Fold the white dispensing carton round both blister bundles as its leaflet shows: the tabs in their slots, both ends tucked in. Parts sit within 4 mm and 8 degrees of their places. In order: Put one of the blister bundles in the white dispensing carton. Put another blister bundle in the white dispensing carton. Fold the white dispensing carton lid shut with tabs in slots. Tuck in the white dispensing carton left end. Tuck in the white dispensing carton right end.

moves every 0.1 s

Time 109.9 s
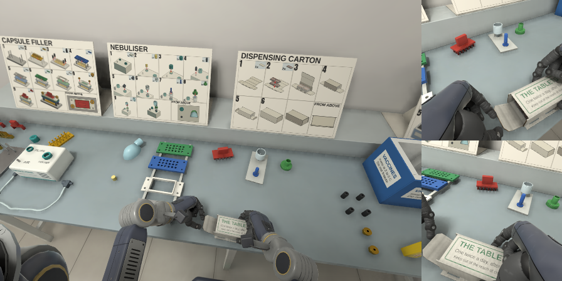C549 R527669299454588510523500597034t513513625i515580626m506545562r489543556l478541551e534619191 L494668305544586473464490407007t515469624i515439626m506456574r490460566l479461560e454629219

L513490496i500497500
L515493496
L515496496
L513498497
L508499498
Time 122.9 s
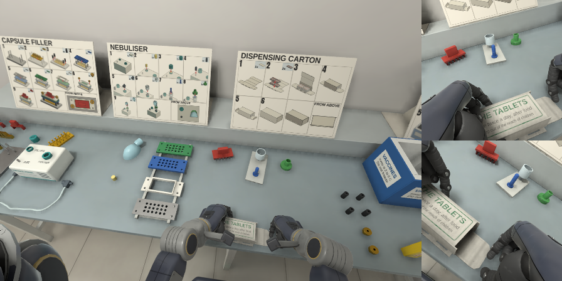C549 R552674292480597488503513599006t515531624i515561625m506543574r490540566l479539560e539625200 L517669301545589490479500402034t515486624i515419625m506456569r490460561l479460555e462622207

R500502499500502517500 Lm500500497r500500497l500500498
R500502499500503520500
R500501499500503521500i500502500 Lm500500497r500499498l500499498
R500499499500502519500 L501501499
R498495499502503511500i500503500
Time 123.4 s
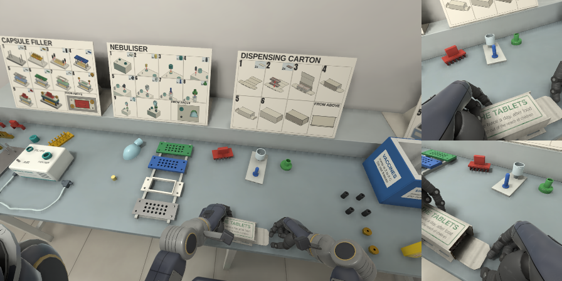C549 R553673292449585491505513599006t515531624i515561625m506544575r490540566l479539560e539628205 L517669301545589490479500402034t514486624i515419625m506456565r490459558l479459552e462622207

R496491499503503503500 Lm500499498r499499499l500499499
R494488500502502500500
R493487501i500502501
R491487501 Lr500499499l500500499
R489487502
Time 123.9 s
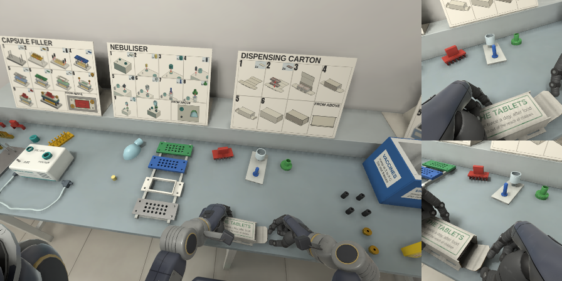C549 R550667292448585495508510599007t515531624i515562625m506544575r490540566l479539560e537626203 L517669301545589490479500402034t514486624i515419625m506455563r490458557l478458551e462622207

R486490502
R485493503
R485497502i499503501
R487498502
R492498502
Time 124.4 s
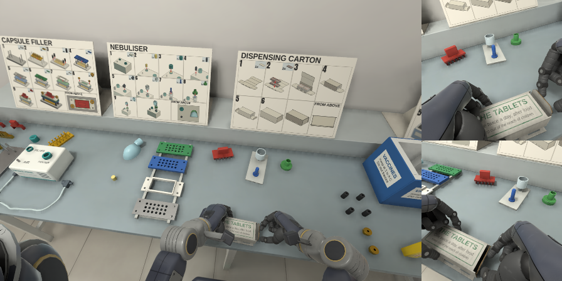C549 R543664294448585495507510599008t515531624i515564626m506544575r490540566l479539560e538625201 L517669301546589490478500402034t515486624i515419625m506455563r490458556l478458551e462622207

R497499500
R507498497501504503500i500499500
R515498494501507506500
R518501494500506508500
R517504495500503508500i500499499
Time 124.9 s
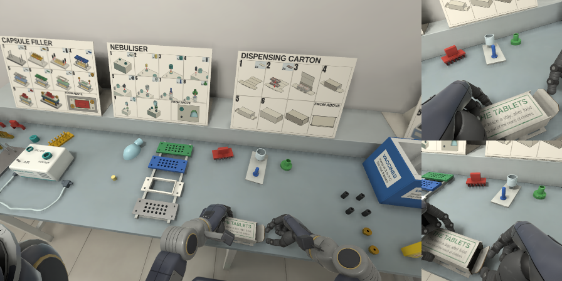C549 R547664292441581499514511598007t515531624i515563626m506543575r490540566l479539560e535625201 L517669301546588490478500402034t515486624i515419625m506455563r490458556l478458551e462622207

R510502498501501505500
hold
hold
hold
R503504500500499505500
R505508500501499508500
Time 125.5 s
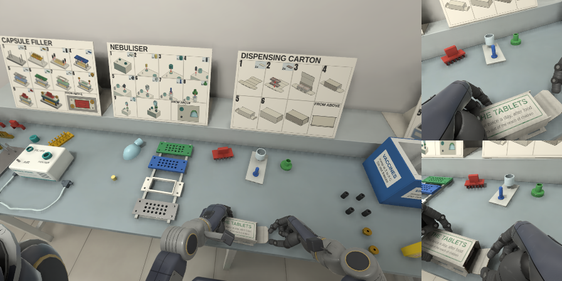C549 R550665292437577501514511598007t515531624i515562625m506544575r490540566l479539560e536627204 L518669300546588490478500402034t515486624i515419625m506455563r490458556l478458551e462622207

R501507501501500506500
R497505501
R495501500
R494499500
R493498501i500501501
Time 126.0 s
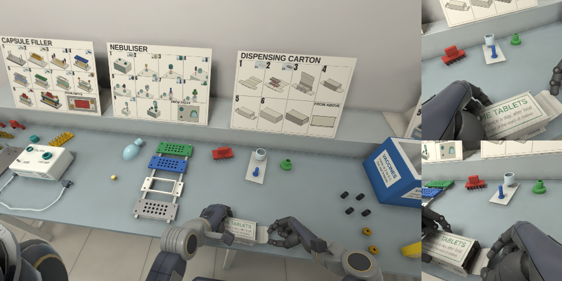C549 R550667293431573501513510599006t515531624i516561625m506544575r490540566l479539560e536627205 L517669301545589490478500402034t515486624i515419625m506455563r490458556l478458551e462622207

R492499500
R492499501e496498499
R492499501 Lt500478496r500499499
R493501501
R493503501
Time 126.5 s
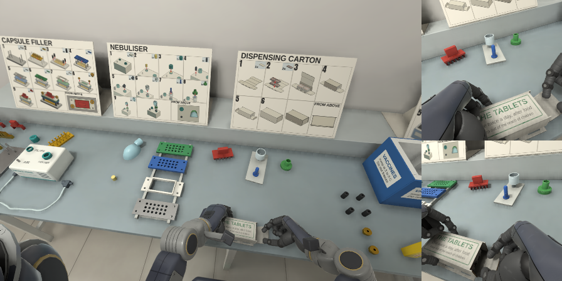C549 R545667293431573501513511599007t515531624i516562626m506544575r490540566l479539560e535626204 L518669300546588490478500402034t515486624i515419625m506455563r490457556l478458551e462622207

R495504500
R497503500501499498500
R497497500504497490500
R498491500509495482500
R504491498516490484500
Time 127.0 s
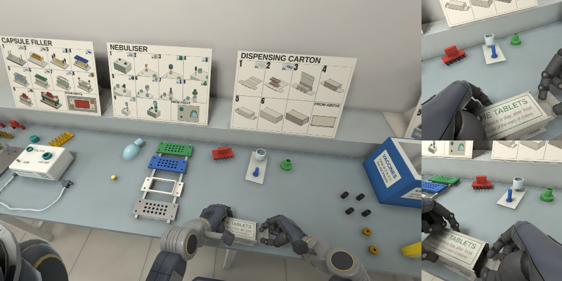C549 R544667294443582503509502600007t515531624i516562626m506544575r490540566l479539560e534624199 L517669300546588490478500402034t515486624i515419625m506455563r490457556l478458551e462622207

R510495497520485490500
R514501497522483493500
R514506498522483494500
R510509499519487496500
R506510499515491498500
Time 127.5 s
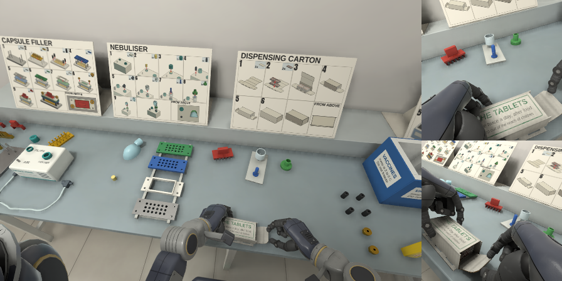C549 R550668293452585522479465591007t515531624i516562626m506544575r490540566l479539560e536625201 L517669300545589490478500402034t515486624i515419625m506455563r490457556l478458551e462622207

R503506500508495499500
R500502500
hold
R499500499500500500500
hold
R500499500499501500500
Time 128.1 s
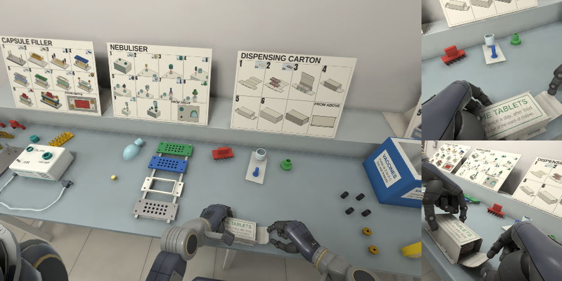C549 R551669293451584526475459588007t515531624i516562626m506544575r490540566l479539560e536626202 L517669300546588490478500402034t515486624i515419625m506455563r490457556l478458551e462622207

R501497500492505503500
R501496499484510507500
R500494499481512508500
R500494499481511508500
R501497499482511511500
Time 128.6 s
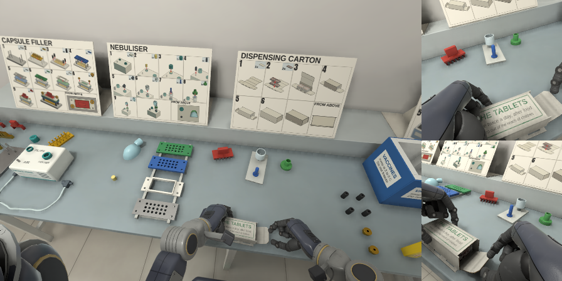C549 R551667292445582512494482598007t515531624i516562626m506544575r490540566l479539560e536625202 L517669300546588490478500402034t515486624i515419625m506455563r490457556l478458551e462622207

R501499499483511514500
R501500500483511514500
R501500500485510513500
R501500499491506509500
hold
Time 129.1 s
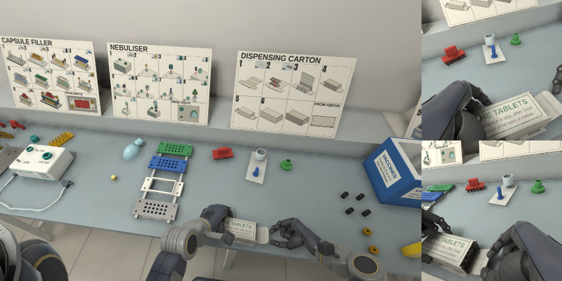C549 R551666292427569502513510599007t515531624i516562626m506544575r490540566l479539560e538628206 L517669300546588490478500402034t515486624i515419625m506455563r490457556l478458551e462622207

hold
hold
R502504500500500505500
R504508499501501510500
R501506500501501508500
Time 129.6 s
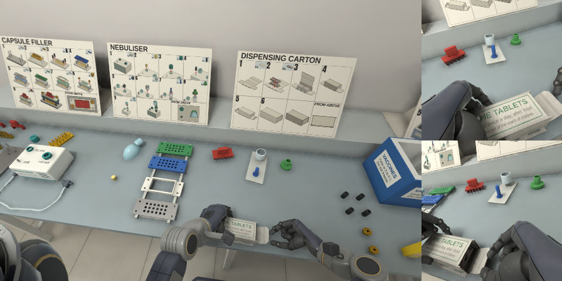C549 R552668292422563503513511598007t515531624i516562626m506544575r490540566l479539560e539629208 L518669300546588490478500402034t515486624i515419625m506455563r490457556l478458551e462622207

R496503500
R494500500500500499500
R493499500500500498500
R492497501500499497500
R490497501499499496500
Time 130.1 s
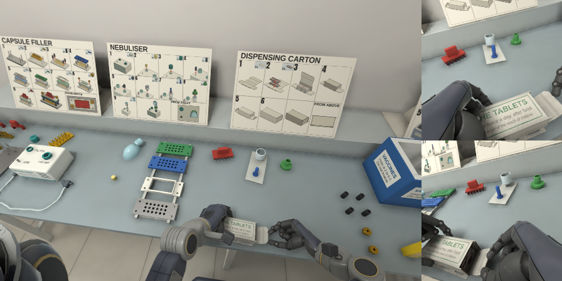C549 R550668292422563504514511598006t515531624i516560625m506544575r490540566l479539560e538628207 L517669301545589490479500402034t514486624i515419625m506455563r490457556l478458551e462622207

R488498501499499495500i499503500
R487500501499498495500
R487502501499499496500i499504501
R491502501500500497500i500501500
R494502500500500498500
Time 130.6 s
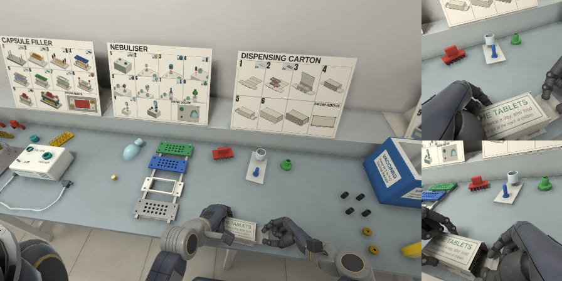C549 R545668293428569502513511598007t515531624i515563626m506544575r490540566l479539560e537626203 L517669300546588490478500402034t514486624i515419625m506455563r490457556l478458551e462622207

R496501501501499496500i500499500
R497496501505497488500
R498491500510494481500
R503491498515490482500
R508494497519486486500
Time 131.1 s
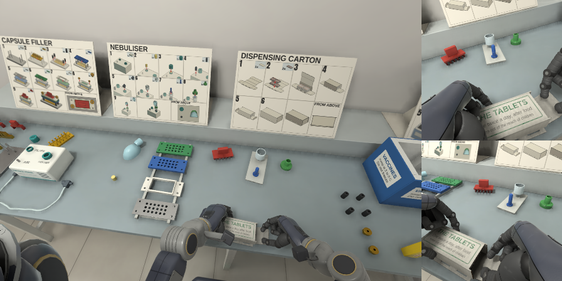C549 R545666293445583507505495600007t515531624i515562626m506544575r490540566l479539560e537623197 L518669300546588490478500402034t514486624i515419625m506455563r490457556l478458551e462622207

R513500497522484490500e500501502
R514506497522483494500e501505509
R510509498519486496500
R506510500515491497500
R503506500508495499500
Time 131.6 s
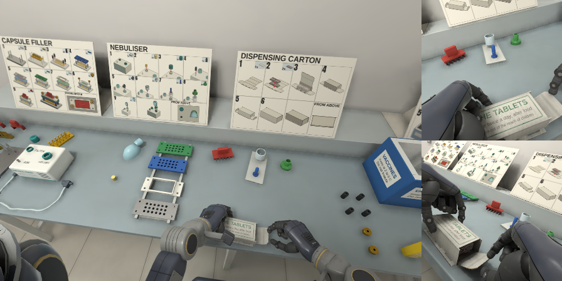C549 R551669293452584525477461589007t515531624i515562626m506543575r490540566l479539560e537625200 L517669300545589490478500402034t514486624i515419625m506455563r490457556l478458551e462622207

R500502500503498500500
hold
hold
R501498499491506504500
R502496498483511508500
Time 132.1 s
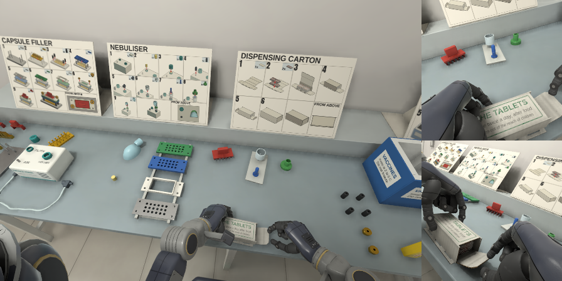C549 R551670293451584525477460588007t515531624i515562626m506543575r490540566l479539560e538625200 L517669300546588490478500402034t514486624i515419625m506455563r490457556l478458551e462622207

R502495497481512509500
R502496497481512510500
R501499499481512512500
R501501500483511515500
R501501500484510516500 Lt502478496
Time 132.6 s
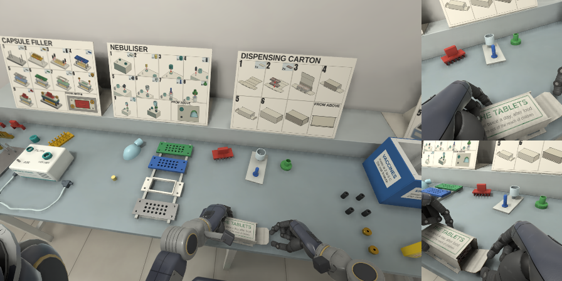C549 R552668291435576507506495600007t515531624i515562626m506543575r490540566l479539560e538626202 L517669300546588490478500402034t514486624i515419625m506455563r490457556l478458551e462622207

R501501500485510515500
R499503500490506509500
R497503500
R497501500500500500500
hold
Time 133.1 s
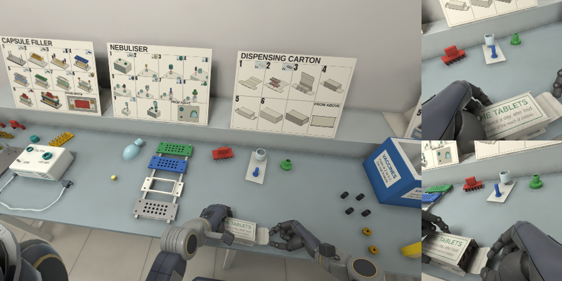C549 R551669291425566504515511598006t515531624i515561625m506543575r490540566l479539560e539627204 L517669300545589490478500402034t514486624i515419625m506455563r490457556l478458551e462622207

Ri500501500
hold
R499500499500500501500
R502501499501501508500
R505503499502502515500
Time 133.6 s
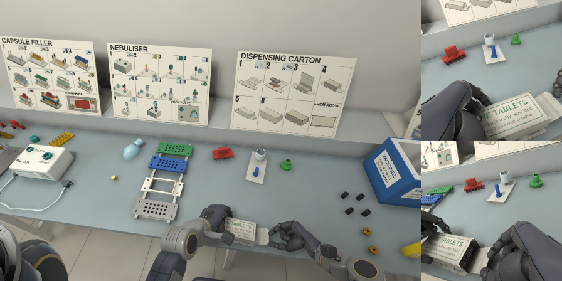C549 R551669291424564504515511598007t515531624i515562625m506544575r490540566l479539560e539628205 L517669301545589490478500402034t514486624i515419625m506455563r490457556l478458551e462622207

R504503499502502514500
R502503499501501510500
R500503499501500505500
R498501500
R496499500500500497500
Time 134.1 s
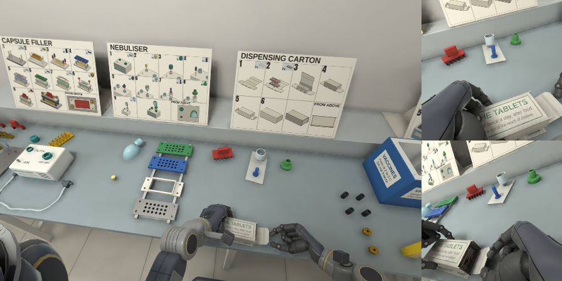C549 R552670291413549508515511598007t515531624i516562625m506544575r490540566l479539560e540629209 L517669300545589490478500402034t514486624i515419625m506455563r490457556l478458551e462622207

R495498501499499495500 Lt503478496
R494497501499499493500
R493496500499499492500
R494498500499499495500
R496500500499499498500i499502501
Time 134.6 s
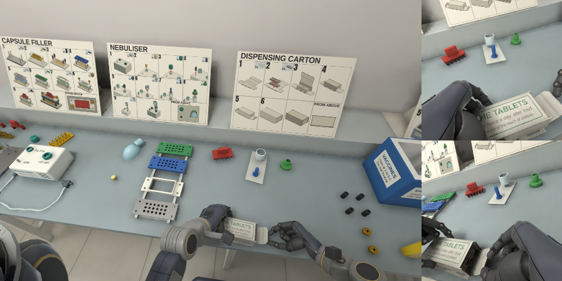C549 R551668292419558506516511598006t515531624i516561625m506544575r490540566l479539560e539628206 L517669301545589490478500402034t514486624i515419625m506455563r490457556l478458551e462622207

Ri499503501
hold
Ri499504501
R495501499500499499500
R494500500499499497500
R491499501498498493500i499505501
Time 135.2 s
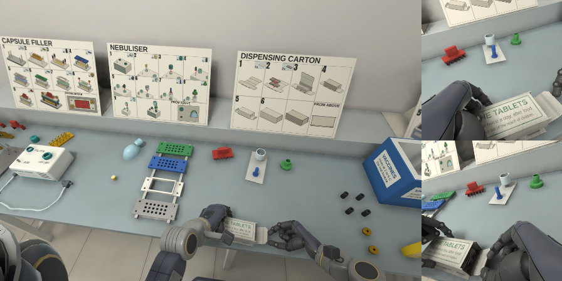C549 R550668292420560506515511598006t515531624i516560625m506543575r490540566l479539560e539628205 L517669301545589490478500402034t514486624i515419625m506455563r490457556l478458551e462622207

R489498501498498488500
R486498501498497485500i499506501
R485498501498497483500
R487498502498498484500i499505501
R490500502498498487500
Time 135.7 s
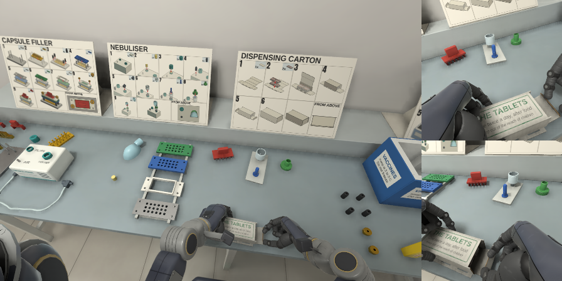C549 R545667292440580500514511598008t515531624i515564626m506544575r490540566l479539560e539624198 L517669301545589490478500402034t515486624i515419625m506455563r490457556l478458551e462622207

R493502502499499492500i499502501
R495502501501499495500
R498498500506498498500
R501494499511496500500i500499500
R507494498516490498500i500498499
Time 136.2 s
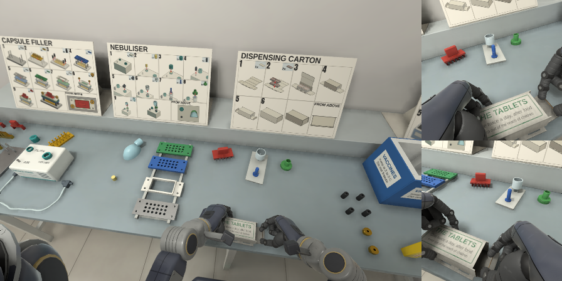C549 R544667293447585504511502599008t515531624i515566627m506544575r490540566l479539560e539622194 L517669300546588490478500402034t515486624i515419625m506455563r490457556l478458551e462622207

R512496497520485495500i501497499
R514501497521483494500
R514506497521483494500
R511509498519487495500
R506510499516491497500
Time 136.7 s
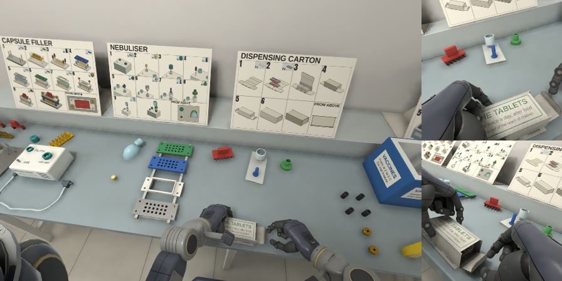C549 R551668292452585522481465592007t515531624i516563626m506544575r490540566l479539560e541623195 L517669300545589490478500402034t515486624i515419625m506455563r490457556l478458551e462622207

R503506499509495498500
hold
R500500500500500500500
hold
R499500500
R498501501502498501500
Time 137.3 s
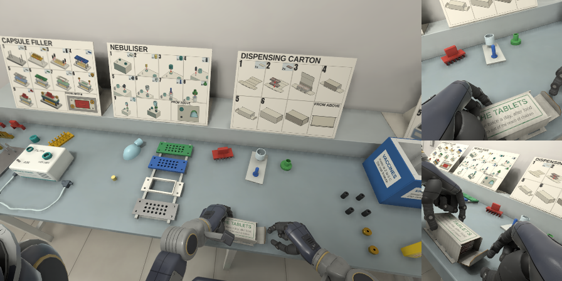C549 R551670293452583527476458588007t515531624i516563626m506544575r490540566l479539560e541624197 L517669300546589490478500402034t515486624i515419625m506455563r490457556l478458551e462622207

R496502503503497501500
R494499503502498501500
R492494502
R490494501
R490495501
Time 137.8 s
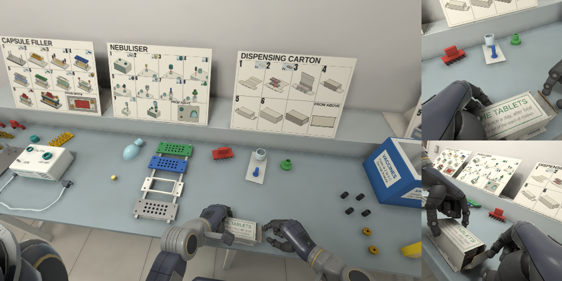C549 R547668294450582528475456586007t515531624i516563626m506544575r490540566l479539560e542624197 L517669300545589490478500402034t515486624i515419625m506455563r490457556l478458551e462622207

R492497501 Lt500478496
R494499501i499499500
R496501501
R497503500
R497503500
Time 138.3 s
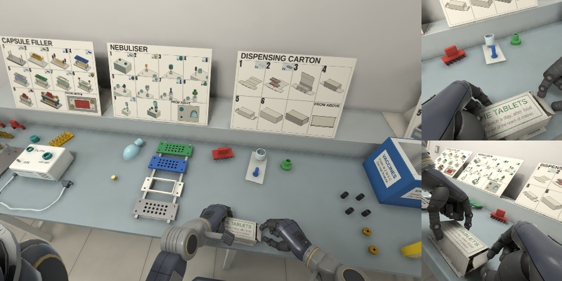C549 R545668295450582528475455586007t515531624i515562626m506543575r490540566l479539560e541624195 L517669301546589490478500402034t515486624i515419625m506455563r490457556l478458551e462622207

R498503500
R498504500
R497504500
R496503500i500501499
R495501501
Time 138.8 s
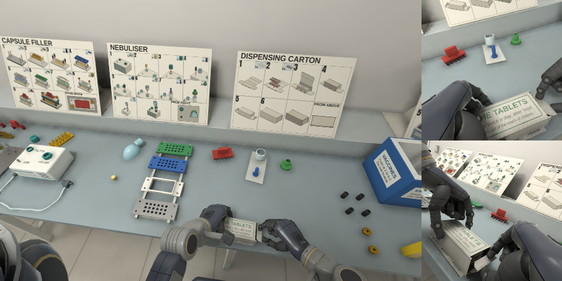C549 R544669295450582528475455586007t515531624i515562625m506544575r490540566l479539560e541623195 L517669301546589490479500402034t515486624i515419625m506455563r490457556l478458551e462622207

R495499500499502500500
R495498500498506501500
R496498499497512502500t501505499i500498500m500500499
R497498498498517503500t502511497i501492498m500500497r500500498l500501498
R497498497505515504500t503516495i502486496r500500497l501500497
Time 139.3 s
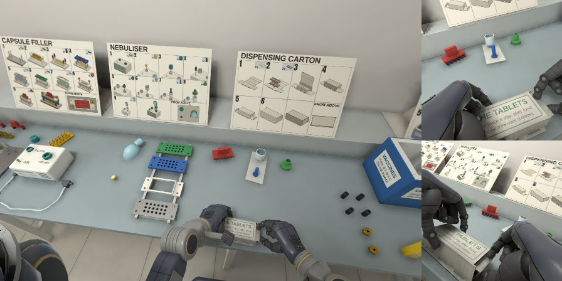C549 R542668295453581536494456590004t513534624i516561625m506544573r490540565l478539559e537619190 L517669301546589490479500402034t515486624i515419625m506455563r490457556l478458551e462622207

R498499498513510505500t503516495i502485495m500500497
R499500499517498504500t503510497i501490497m500500497r500500497l501501497
R498499501518488502500t501501500i500499500m500500497r500500497l501501497
R497498503512490501500t501489503i499509503m500500502r500500502l500500502
R495499502505496501500m500500502r500500502l500499503
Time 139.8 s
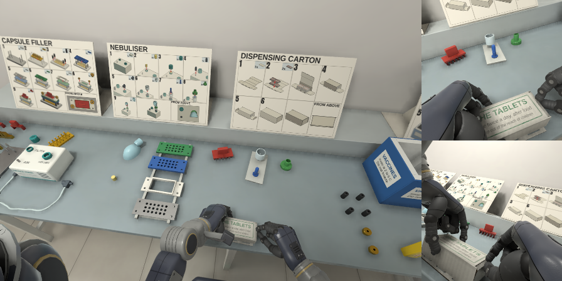C549 R541667295447567552492435576000t514538623i516557624m506544571r490540562l479539556e535620193 L517669301545589490479500402034t514486624i515419625m506455563r490457556l478458551e462622207

R495499501t502489503i499508502
R496500500t502492502m500500502r500500502l500500502
Rt503494501r500500502
Rt504496501r500500502
Rm500500501
R497500500t504499501
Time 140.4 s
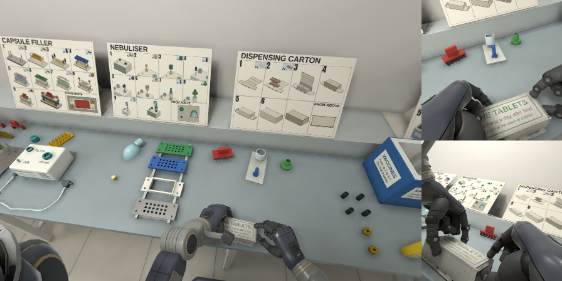C549 R540667296446566552492434575009t513529625i516562625m506544574r490540566l479539559e535620193 L517669301545589490478500402034t514486624i515419625m506455563r490457556l478458551e462622207

R496500500t505500500
R496500500
Rt505501500
R500499500t505502500
R503497498499500500500 Lt502483498i502517498
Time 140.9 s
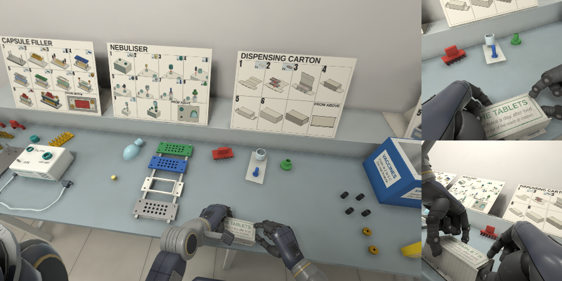C549 R540667296446567552491435575010t515529625i516562625m506544574r490540566l479539559e535620193 L517669301545589490478500402034t514486624i515419625m506455563r490457556l478458551e462622207

R505489496496503499500t505503500 L500500499t501494500i501506500
R507480493493507498500t503503500e495485482 L500499499t500501500i500499500
R511472490489510498500t499502500 Lt500502500i500498500
R515466487486513498500t497501500 L500499500t500503500i500497500
R518465485486514497500t496500499 L500498500t500504500i500496500
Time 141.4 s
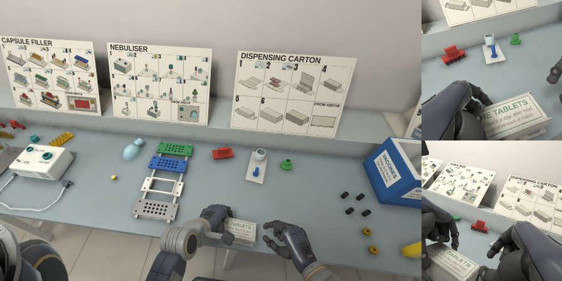C549 R545655291456576547502448586006t518532625i516562625m506544574r490540566l479539559e531611183 L517669300545589490478500402038t514489624i515417625m506455563r490457556l478458551e462622207

R520468485486514497500 L498496500t501507500i500493500m500501505r500502504l500501504
R520475487487512497500t499500500 L495488501502500500500i500496500m500500506l500501503
R518482489490510498500e494487493 L492479500504500500500m500500506r500502507l501502506
R514488491493508499500e497491495 L485471499507500500500m500500506r500501505l500501502
R509493493495505499500 L477467499509499501500m500501505r500500503l501502503
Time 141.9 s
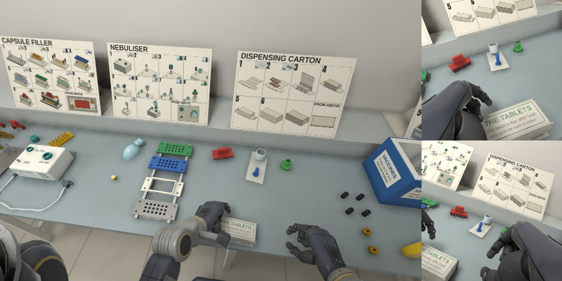C549 R556643284468587537519467593006t515532625i516562625m506544574r490540566l479539559e527601177 L513660301546589496479506403047t515496624i515411625m506455570r490460562l478460556e461620203

R504497496 L468467497509499501500m500501504r500500502l501501503
L462470496510500501500t500499500r500500502
L460476497510500501500m500500501r500500502
L461481497509499501500r500500502l500500501e483484483
L466487497507499501500e484485485
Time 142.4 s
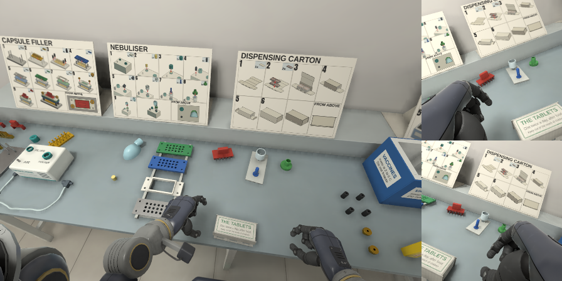C549 R557642283469588536521469593006t515532625i516562625m506544574r490540566l479539559e527601177 L493645300544589513480524405047t515495624i515411625m506456574r490459565l479461559e453611193

L472491497506500501500e484487489
L480494498505500501500e486490492
L486497498503500501500
L493499499
hold
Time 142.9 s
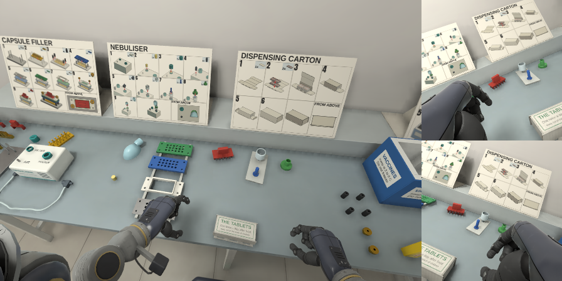C549 R557642283469588536520469593006t515532625i516562625m506544574r490540566l479539559e527601177 L483642299543588520479531407046t515495624i515411625m506456574r490460566l479461559e446606189

hold
hold
L500500500
R500500501
hold
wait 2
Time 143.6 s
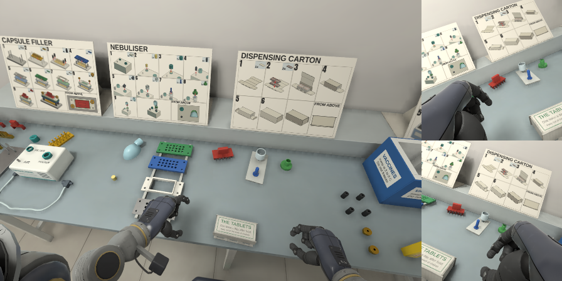C549 R557642283469588536520469593006t515532625i516562625m506544574r490540566l479539559e527601177 L483642299543588520479531407046t515495624i515411625m506456574r490460566l479461559e446606189

hold
hold
hold
hold
hold
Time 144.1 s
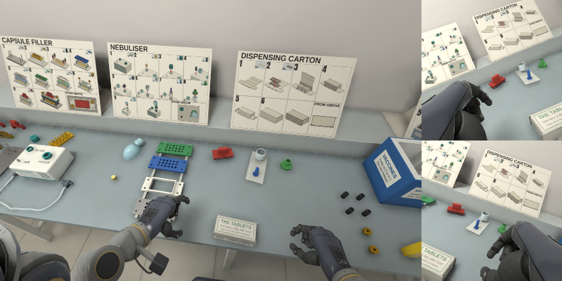C549 R557642283469588536521469593006t515532625i516562625m506544574r490540566l479539559e527601177 L483642299543588520479531407046t515495624i515411625m506456574r490460566l479461559e446606189

done
